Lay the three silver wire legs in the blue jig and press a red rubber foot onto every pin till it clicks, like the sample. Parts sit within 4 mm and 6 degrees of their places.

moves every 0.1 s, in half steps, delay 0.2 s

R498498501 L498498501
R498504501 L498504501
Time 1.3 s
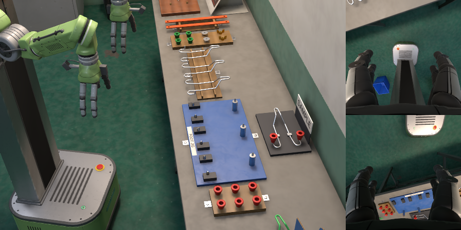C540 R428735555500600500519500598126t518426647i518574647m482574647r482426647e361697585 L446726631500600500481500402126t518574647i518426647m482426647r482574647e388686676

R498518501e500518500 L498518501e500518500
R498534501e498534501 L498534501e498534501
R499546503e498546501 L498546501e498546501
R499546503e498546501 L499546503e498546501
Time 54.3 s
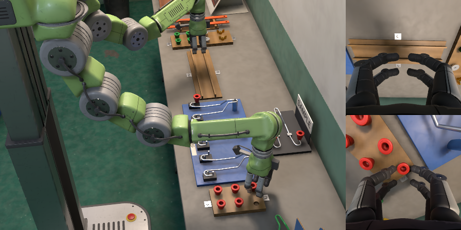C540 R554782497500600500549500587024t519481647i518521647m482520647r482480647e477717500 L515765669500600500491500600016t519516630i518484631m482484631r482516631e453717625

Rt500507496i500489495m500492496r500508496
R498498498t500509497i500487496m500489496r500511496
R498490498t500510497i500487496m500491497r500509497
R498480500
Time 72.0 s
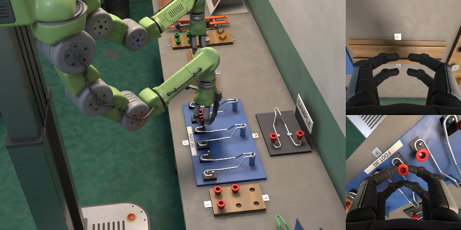C540 R518774571500600500549500587019t518482646i518517646m482507642r482493642e457724525 L515765669500600500491500600016t519516630i518484631m482484631r482516631e453718625

R500518500498500508500t500508497i500490497
R500514498t500503499i500496499m500499500r500501500
R500506498t500499500i500500499m500501500r500499500
Rt500499500i500501500
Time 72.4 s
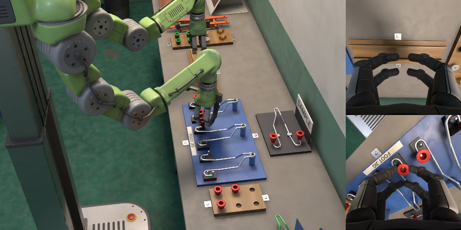C540 R518776571497600499549502587021t518481647i518519647m482507642r482493642e459723525 L515765669500600500491500600016t519516630i518484631m482484631r482516631e453718625

R498500496t500499500i500502500m500502500r500498500
R498494498t500498500i500502500m500503500r500497500
R498492498t500495500i500505500m500509501r500491501
R498486498m500511503r500488503
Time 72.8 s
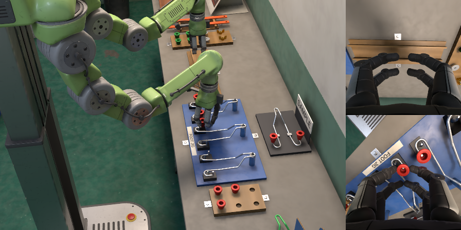C540 R519777571496600499549503587026t518479647i518521646m482509643r482492643e459723525 L515765669500600500491500600016t519516630i518484631m482484631r482516631e453718625

R498480498t500504500i500497500m500504504r500496504
R498478498500500496500t500505500m500501503r500499503
R496480498502500492500t500505500
R498484498t500505500i500495500m500496500r500505500
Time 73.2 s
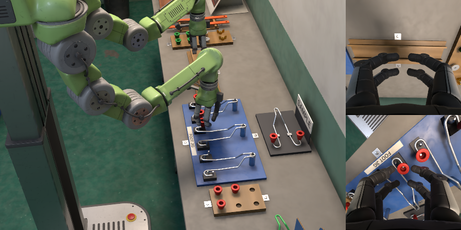C540 R519774571497600499549502587029t518478647i518523646m482517646r482483646e459723525 L515765669500600500491500600016t519516630i518484631m482484631r482516631e453718625

R498490498t500505500i500496500m500495500r500505500
R500494498t500505500i500496500m500495500r500505500
R500500498t500505500i500495500m500496500r500504500
R498502498t500505500m500497500
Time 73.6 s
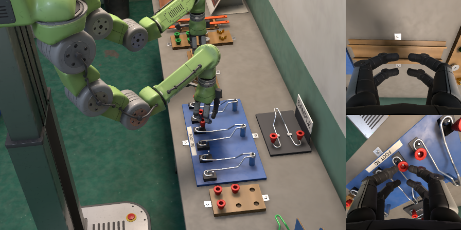C540 R518771571500600500549500587018t518483647i518518646m482514646r482487647e458723525 L515765669500600500491500600016t519516630i518484631m482484631r482516631e453718625

R498502498t500504500i500495500
R498504498t500501500i500499500
R498504498t500504498i500494498m500494498r500506498
R498506498t500501500i500498500m500499500r500499500
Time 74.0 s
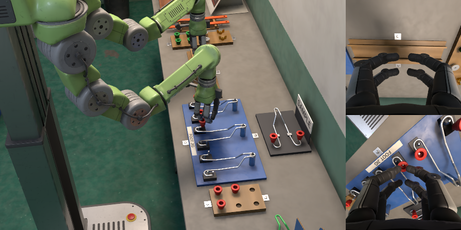C540 R519772571500600500549500587007t518489647i518513646m482510647r482490647e458723525 L515765669500600500491500600016t519516630i518484631m482484631r482516631e453718625

R498510496m500501500r500499500
R496518494i500500501
R494524494
R490534492t500498501
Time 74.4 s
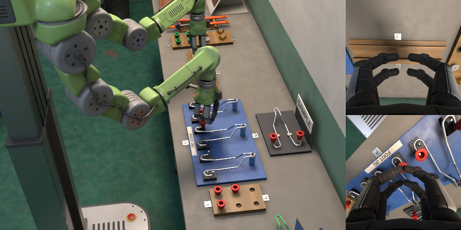C540 R518773571500600500549500587002t518491646i518510646m482508646r482491646e458723525 L515765669500600500491500600016t519516630i518484631m482484631r482516631e453718625

R490540490
R490540490t500496502i500502502
R490540490t500498502i500499501m500497499r500504499
Rt500502500i500494499m500492497r500508497
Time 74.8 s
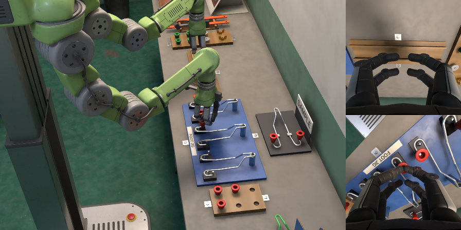C540 R518774571501600502549498587000t518493644i518509645m482510646r482491646e458724524 L514765668500600500491500600016t519516630i518484631m482484631r482516631e453718625

hold
R490536492
R494516494
R500494494t500502501i500494499m500493497r500506497
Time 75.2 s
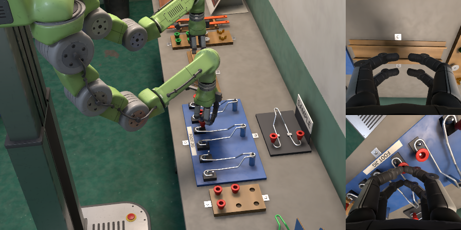C540 R518774570500600502549499587000t518494643i518507644m482507645r482494645e458724524 L514765668500600500491500600016t519516630i518484631m482484631r482516631e453718625

R507470474t500503500i500493498m500492497r500508497
R514452448i500493497m500492496r500508496
R518464421t500498499i500499498m500498498r500502498
R521486405t500488501i500511501m500511501r500489501
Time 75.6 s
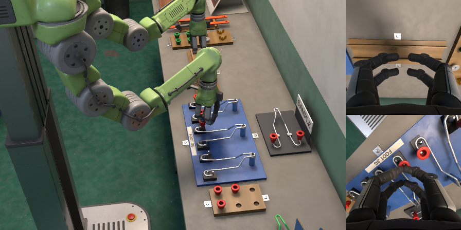C540 R520770567499600500549500587000t518494645i518506645m482506645r482494645e458723522 L515766669499600500491500600016t519516630i518484631m482484631r482516631e453718625

R525498399t500481502i500519502m500519502r500481502
R529500399i500519503m500518502r500481502
R529502401i500512501m500512501
R529500401
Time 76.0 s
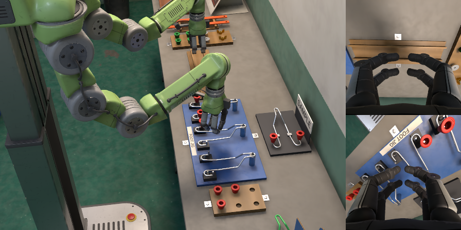C540 R525767546500600500549500587022t518480646i518518646m482518646r482483646e457724514 L514765669500600500491500600016t519516630i518484631m482484631r482516631e453718625

R527500399r500498500
R527498401
R527498401
R527500401
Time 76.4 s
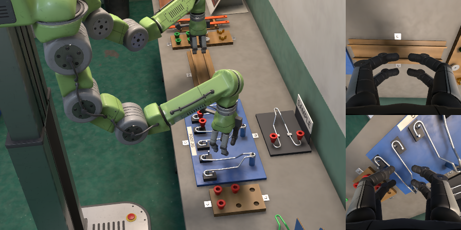C540 R532768525499600500549500587035t518475647i518526646m482526647r482474647e459724508 L515765669500600500491500600016t519516630i518484631m482484631r482516631e453718625

R523502409
R522504421
R518508437
R511514454
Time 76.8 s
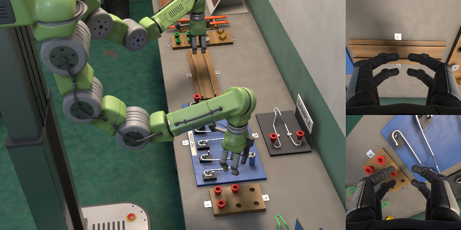C540 R537768506499600500549500587035t518474647i518526646m482526647r482474647e462722503 L515765669500600500491500600016t519516630i518484631m482484631r482516631e453718625

R503516474500500498500
R500516492
R498512500
R498508500
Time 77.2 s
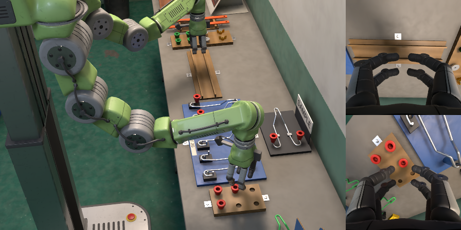C540 R540771496500600500549500587035t518474647i518526646m482526647r482474647e464722500 L515765669500600500491500600016t519516630i518484631m482484631r482516631e453718625

hold
R498500500
hold
hold
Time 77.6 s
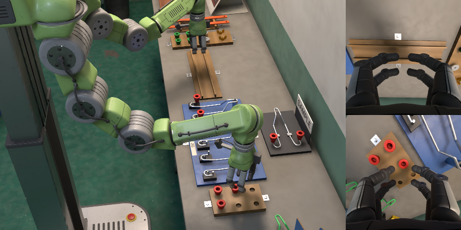C540 R540773496500600500549500587035t518474647i518526646m482526647r482474647e464723500 L515765669500600500491500600016t519516630i518484631m482484631r482516631e453718625

hold
hold
R498500500
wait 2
R498498500
hold
R496500500
R498512498
R498526498
R498530498
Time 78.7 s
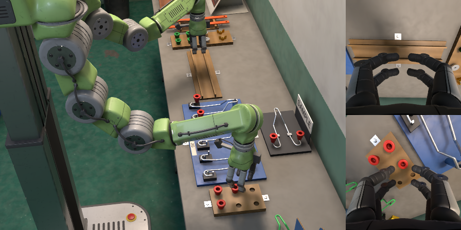C540 R540773496500600500549500587035t518474647i518526646m482526647r482474647e464723500 L515765669500600500491500600016t519516630i518484631m482484631r482516631e453718625

R498528500
R500522500
R498514498t500504500i500497500m500497500r500503500
R498508498t500510500i500492500m500491500r500509500
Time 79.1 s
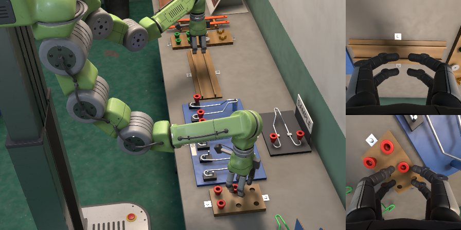C540 R540779496500600500549500587035t518474647i518526646m482526647r482474647e463724500 L515765669500600500491500600016t519516630i518484631m482484631r482516631e453718625

Rt500512500i500488500m500488500r500513500
R498500500t500506500m500494500r500507500
Rt500500499i500501500m500494500r500506500
Rt500506497i500495497m500496498r500503498
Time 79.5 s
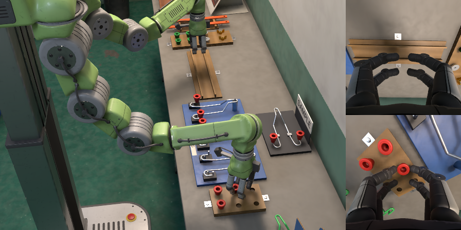C540 R540782496500600500549500587024t518481648i518521647m482519647r482481647e463725500 L515765669500600500491500600016t519516630i518484631m482484631r482516631e453718625

Rt500510496i500490496m500492496r500508496
R498490498t500513496i500484495m500488495r500512495
R498480498m500491496
R498472500i500484495r500506498
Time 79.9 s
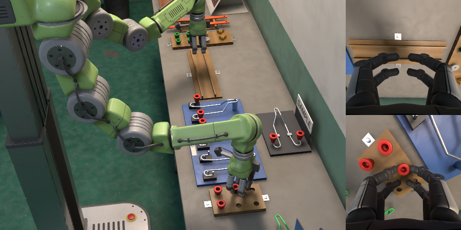C540 R540782496500600500549500587021t518483647i518520647m482511644r482489645e463724500 L515765669500600500491500600016t519516630i518484631m482484631r482516631e453718625

R498462500r500503499
R496442504m500497499
R492424512
R485428538
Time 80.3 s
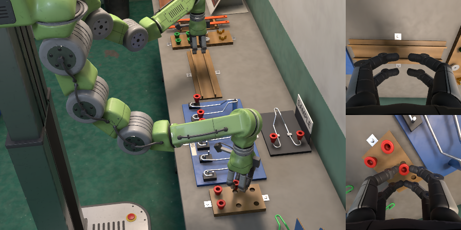C540 R540776496501600500549500587018t518484647i518519647m482507643r482494643e463724500 L515765669500600500491500600016t519516630i518484631m482484631r482516631e453718625

R474446565
R467466581e483486527 Le502502500
R465482589
R463492589
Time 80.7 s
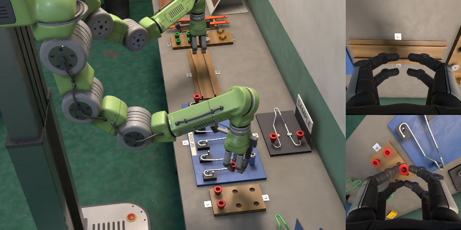C540 R537762504501600500549500587018t518485647i518518647m482507643r482494643e462721503 L515765669500600500491500600016t519516630i518484631m482484631r482516631e453718625

R463498591
R463500589
R465500587
R468502577
